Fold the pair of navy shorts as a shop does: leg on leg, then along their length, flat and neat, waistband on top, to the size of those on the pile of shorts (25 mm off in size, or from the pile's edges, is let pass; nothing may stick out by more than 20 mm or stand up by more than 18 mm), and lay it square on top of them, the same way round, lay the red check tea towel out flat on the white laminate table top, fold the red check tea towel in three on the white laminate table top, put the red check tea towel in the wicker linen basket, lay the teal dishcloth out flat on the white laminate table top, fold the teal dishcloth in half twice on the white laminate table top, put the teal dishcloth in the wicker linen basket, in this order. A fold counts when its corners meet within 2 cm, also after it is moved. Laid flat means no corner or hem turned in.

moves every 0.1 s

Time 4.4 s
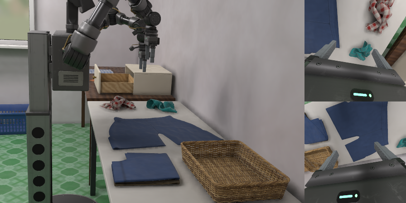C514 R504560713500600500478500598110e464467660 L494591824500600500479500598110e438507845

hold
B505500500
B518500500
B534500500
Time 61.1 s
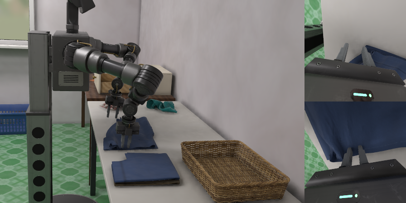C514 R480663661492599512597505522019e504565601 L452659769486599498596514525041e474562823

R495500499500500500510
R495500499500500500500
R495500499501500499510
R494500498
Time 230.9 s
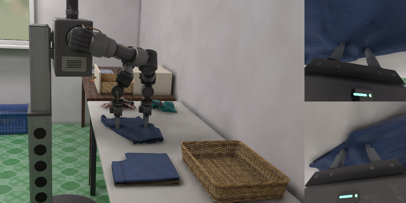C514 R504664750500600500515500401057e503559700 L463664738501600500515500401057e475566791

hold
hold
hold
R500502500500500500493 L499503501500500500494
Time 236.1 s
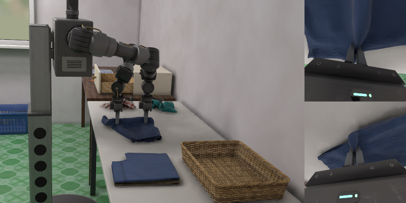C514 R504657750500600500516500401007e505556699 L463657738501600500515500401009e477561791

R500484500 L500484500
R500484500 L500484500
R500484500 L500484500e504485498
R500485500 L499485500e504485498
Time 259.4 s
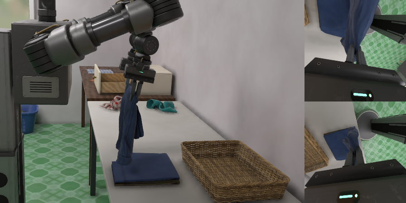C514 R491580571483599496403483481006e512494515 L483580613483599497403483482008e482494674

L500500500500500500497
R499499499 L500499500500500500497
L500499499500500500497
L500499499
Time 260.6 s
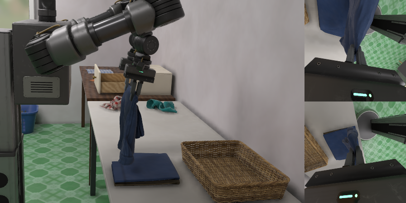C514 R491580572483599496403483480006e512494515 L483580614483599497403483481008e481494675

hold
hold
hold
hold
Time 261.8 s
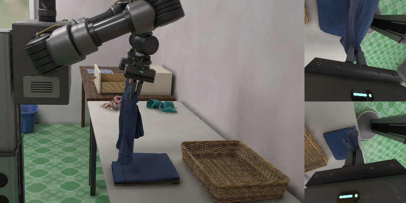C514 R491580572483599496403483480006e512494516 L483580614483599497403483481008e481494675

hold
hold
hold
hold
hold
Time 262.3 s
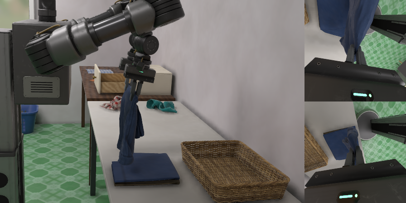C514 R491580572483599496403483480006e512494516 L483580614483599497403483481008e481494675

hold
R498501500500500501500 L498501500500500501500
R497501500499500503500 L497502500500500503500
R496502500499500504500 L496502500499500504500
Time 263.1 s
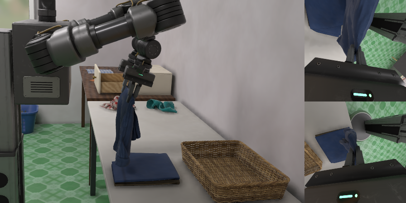C514 R488582572473596495406472481006e514498516 L480582614473596495406472481008e482498676

R490506500498500509500 L490506501498500509497
R490506501498500509500 L490506501498500510497
R489506500498500510500 L489506500498500510497
R489506500498500510500 L490506500498500510497
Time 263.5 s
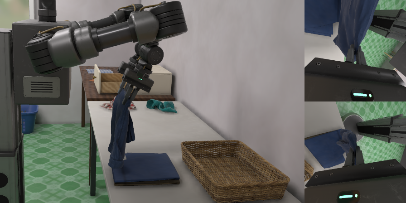C514 R483586572458590492411457483006e516503517 L475585614458590492411457483008e484503677

R489506500498500511500 L489506500498500511497
R489506500498500511500 L490506500498500510497
R489506500498501510500 L490506501498500510500
R490505500498501509500 L490505501498500510497
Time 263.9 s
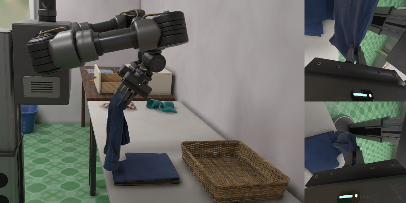C514 R478588572445583490419444485006e518510518 L471588615445583490419444485008e485509678

R490504500498500509500 L490505500498500510500
R491504500498500509500 L491505500498500509500
R492504500498500508500 L492505500498500508500
R493504500499500507500 L493503500499500507500
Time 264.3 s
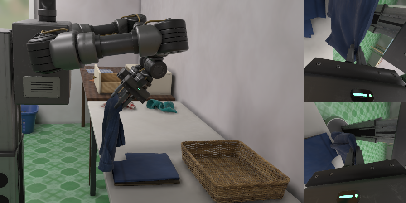C514 R475590572436576488425435486006e519516520 L467590615436576488425435486008e486515679

R493503500499500506500 L493503500499501506497
R495502500499500505500 L495502500499501504500
R496501500499500504500 L496501500499500504500
R498501500
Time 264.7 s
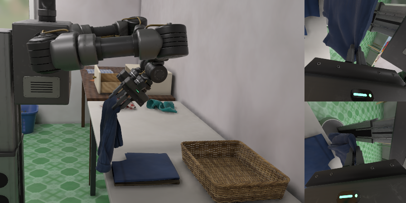C514 R473591573431571487430430487006e520519521 L465591615431571487430430487008e487518678

hold
hold
L500500500
hold
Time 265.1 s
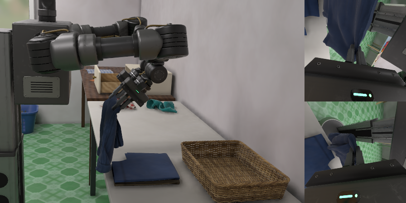C514 R473592573431571487430429487006e520519521 L465591615430571487431429487008e487518678

hold
hold
hold
hold
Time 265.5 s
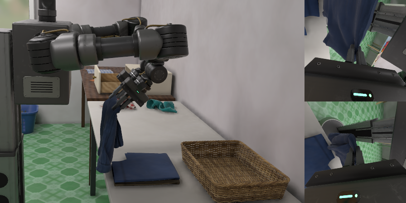C514 R473592573431571487430429487006e520519521 L465591615430571487431429487008e487518678

hold
R497501499 L497501500
R495503499 L495503499
R494505499 L494505499
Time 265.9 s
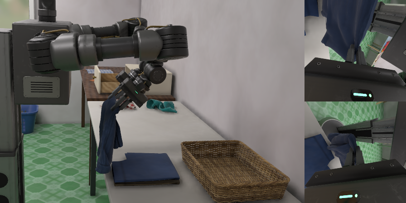C514 R472593572431571487430430487006e520520520 L464592615430571487431429488008e487519679

R494506499 L494506499
R494507498e501504499 L493507499
R494507498e501504499 L493508498
R494508499e501505501 L494509498
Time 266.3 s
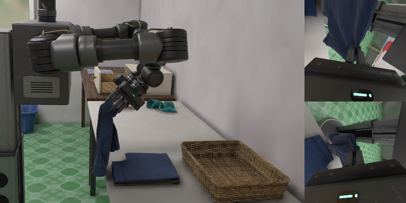C514 R469596572431571487430429487006e520522520 L461596614430571487431429487008e487522679

R495509499 L495509499
R497511499 L497510500
R498512500 L499512500
R500513500 L500513500
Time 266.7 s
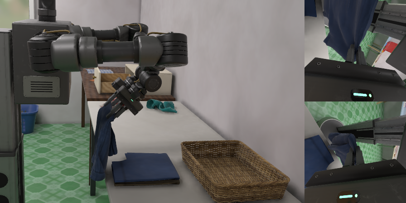C514 R468600572431571487430429487006e521526521 L460600614430570487431429487008e488525679

R501514500 L501514500
R501515500 L501515500
R502515500 L502515501
R502515500 L502515501
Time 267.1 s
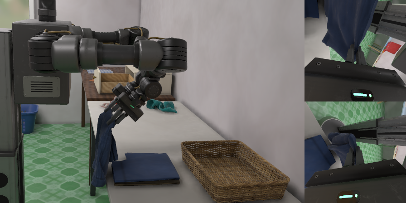C514 R469606572431571487430429487006e521530522 L461606614430570487431429487008e489529678

R502514500 L502514501
R504511501 L504512501
R506510501 L506510501
R508509501 L508509501
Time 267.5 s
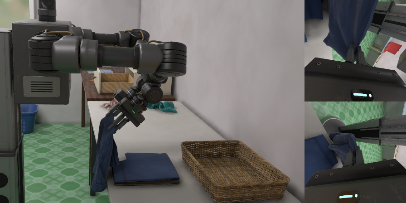C514 R471612572431571487430429487006e521533524 L463612615430570487431429488008e490533676

R511508502 L511508502
R513507503 L513507503
R515507503 L514507503
R515506503 L515506504
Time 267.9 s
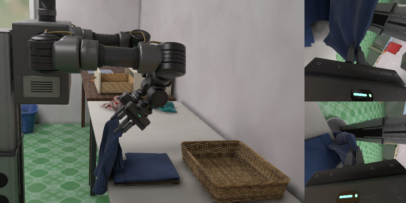C514 R476615573431571487430429487006e520534526 L468615615430570487431429487008e490533673

R516506503 L516506504
R515506503 L515506503
R514506503 L514506502
R513505503 L513505503
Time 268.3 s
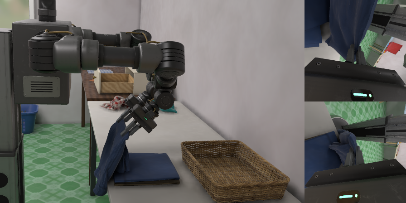C514 R483618574431571487430429487006e520534530 L475618617430570487431429487008e492533670

R512504502 L512505503
R511504502 L511504502
R510504502 L510504502
R510504502 L510504502
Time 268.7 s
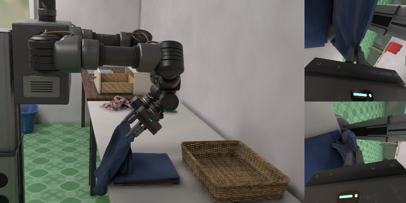C514 R488620575431571487430429487006e519534533 L480620618430570487431429488008e493533666

R509504502 L509504502
R508503502 L508503502
R508503501 L507502502
R507502501 L507502502
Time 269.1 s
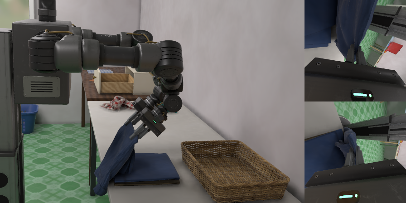C514 R492622576431571487430429487006e519534536 L484622619430570487431429487008e493534663

R505501501 L506502501
hold
R501500500
hold
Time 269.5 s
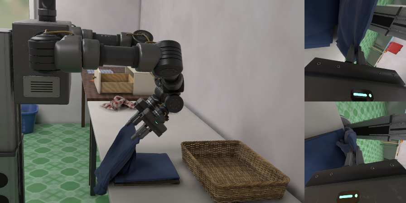C514 R493622576431571487430429487006e518534537 L485622619430571487431429488008e494534662

hold
hold
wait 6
R502500500500500499500 L503500501501500499500
R505500501501500498500 L506500501501500498500
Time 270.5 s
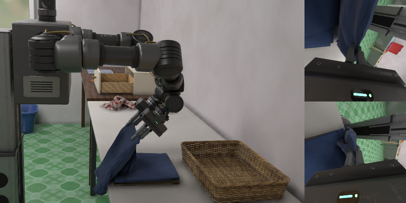C514 R493622577431572487430430487006e518534538 L486622619431571487430430487008e494534662

R508500502501500497500 L507500502500500497500
R509501502501500497500 L508501502500500496500
R510502502500500497500 L510502503501500496500
R511502502500500496500 L511502503501500496500
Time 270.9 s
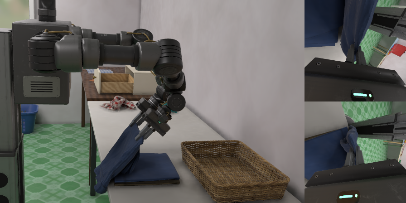C514 R497623577435575488426434486006e518533538 L489623620435575488426434487008e494532661

R512502502501500495500 L512502502501500495500
R513503502501500494500e500492502 L513503502501500495500
R513503503501500494500e500495502 L514503502501500495500
R513503503501500495500e500498502 L513504503501500494500
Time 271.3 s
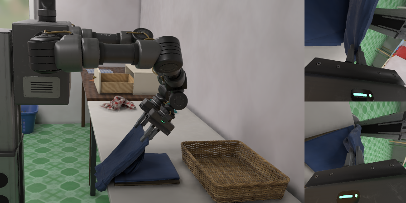C514 R502624578441580489422440486006e518531539 L494624621440579489422439486008e494532661

R514505503502500494500e500497500 L514505503502500494500
R514507503502500494500 L514506503502500494500
R514508502501500494500 L514508503501500494500
R514510502501500493500 L514510503501500493500
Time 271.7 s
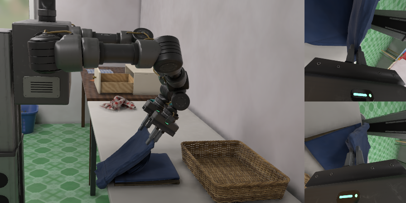C514 R509628579448585490416448485006e518531540 L501628622448585490416447485008e494531660

R514510503501500493500 L514511503501500493500
R514511503501500494500 L514511503501500493500
R514511503501500494500 L513511503502500494500
R513510503501500494500 L513510503502500494500
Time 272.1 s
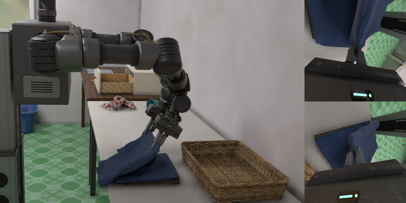C514 R515632581456590492412456484006e517533541 L507632623456590492412456484008e494533659

R512510502501500494500 L512510502501500495500
R511510502501500495500 L511510503501500495500
R511510502501500496500 L510510503501500495500
R510510502501500496500 L510510502501500496500
